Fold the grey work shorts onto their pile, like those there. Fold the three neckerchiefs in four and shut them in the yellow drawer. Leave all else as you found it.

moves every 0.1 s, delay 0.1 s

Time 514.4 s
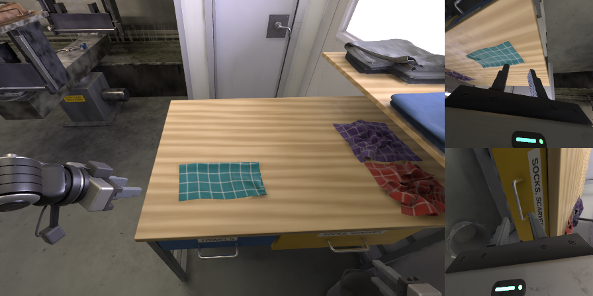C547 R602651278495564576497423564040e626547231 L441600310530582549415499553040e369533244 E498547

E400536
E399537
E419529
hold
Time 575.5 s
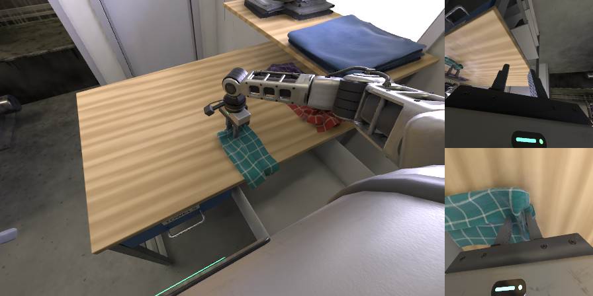C555 R508634360500600500444500583030e566560321 L392597269508582557401500514040e383530169 E474554

R494502512
R493501514500500500519
R493500512
R495499509
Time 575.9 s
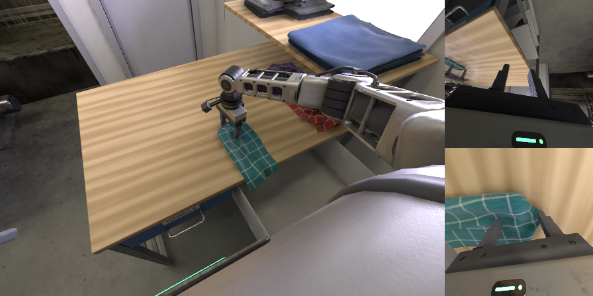C555 R506635365500600500444500583075e560561322 L392597269508582557401500514040e383530169 E474554

R498497505
R500495502
R500491500
R500488500
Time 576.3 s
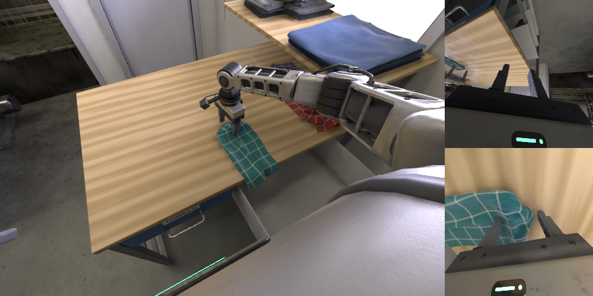C555 R505634367500600500444500583075e558560322 L392597269508582557401500514040e383530169 E474554

R500485500
R500483500
R500482500
R500483500
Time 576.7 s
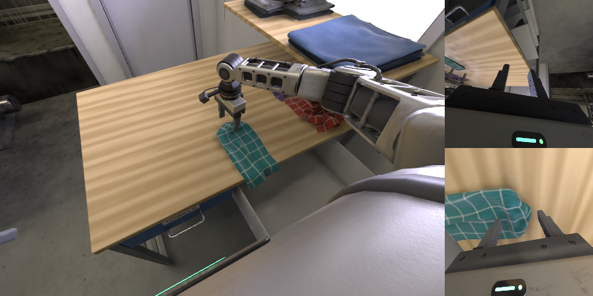C555 R505627367500600500444500583075e560558323 L392597269508582557401500514040e383530169 E474554

R500486500
R500490500
hold
R500499500
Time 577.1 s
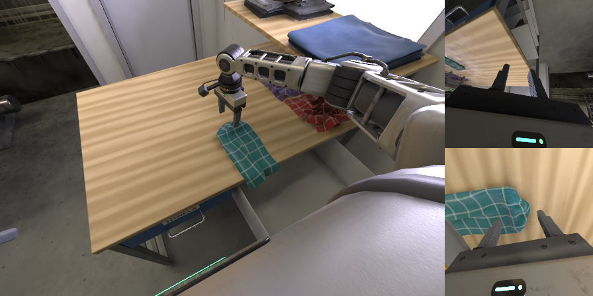C555 R505622367500600500444500583075e561556324 L392597269508582557401500514040e383530169 E474554

hold
hold
R505500495500500500495
R512501489500500500484
R519504484
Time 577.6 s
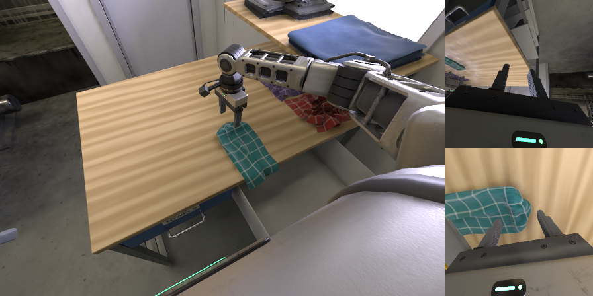C555 R506621366500600500444500583060e563556323 L392597269508582557401500514040e383530169 E474554

R522506481500500500488e528497492
R522509481
R520510483500500500489
R517513485
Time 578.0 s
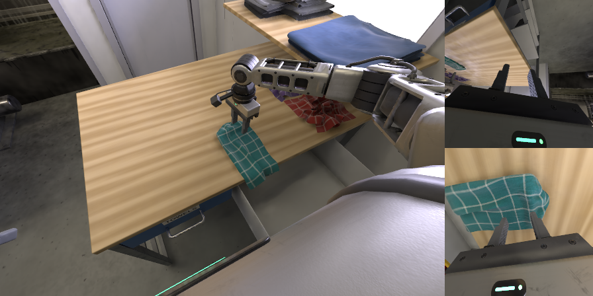C555 R515625358500600500444500583036e573555320 L392598269508582557401500514040e383530169 E474554

R514514488
R512518491
R509521493
R507520495
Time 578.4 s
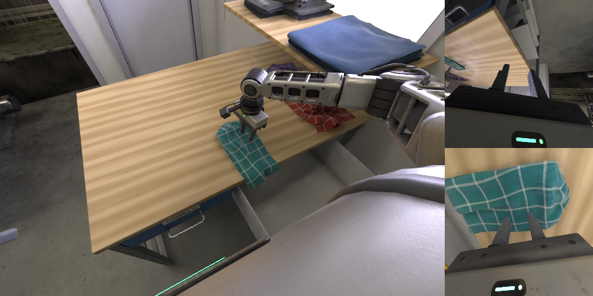C555 R521631353500600500444500583036e579557317 L392598269508582557401500514040e383530169 E474554

R504516497
R501509499
hold
R501503500499500500497 L500500500
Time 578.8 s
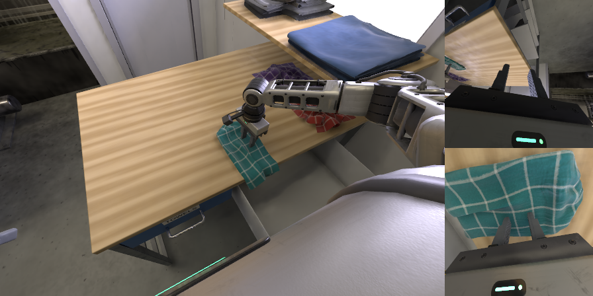C555 R522636352500600500444499583036e580559316 L392598269508582557401500514040e383530170 E474554

R501503500499500500496
hold
R501503499500500499503
hold
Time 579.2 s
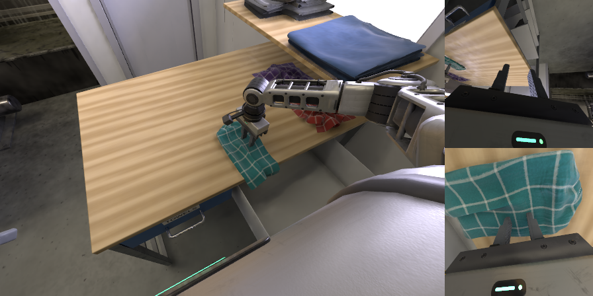C555 R522636353499600500444500583032e580559316 L392598269508582557401500514040e383530169 E474554

hold
hold
hold
R500503500
R498503502
